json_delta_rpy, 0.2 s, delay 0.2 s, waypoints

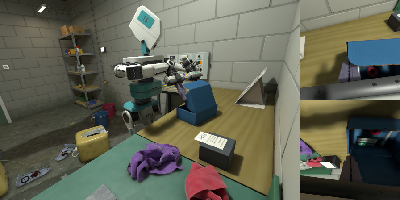R 491 -50 158, 65 -10 -75, 20 98 4, 2. L 514 154 158, 65 -5 -76, -4 -100 3, 2. Base. Camera 959 -747 437, -72 61 -32, 66 75 -6

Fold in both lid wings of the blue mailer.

{"right": {"position": {"x": -13.9, "y": 2.6, "z": -18.4}, "rotation": {"roll": -1.4, "pitch": -9.9, "yaw": 0.2}, "grip": 0.00}, "left": {"position": {"x": -13.6, "y": 1.8, "z": -18.9}, "rotation": {"roll": -1.3, "pitch": -10.0, "yaw": 0.2}, "grip": 0.00}, "base": {"forward": 0.6, "left": 0.0, "turn_left": 0.0}}
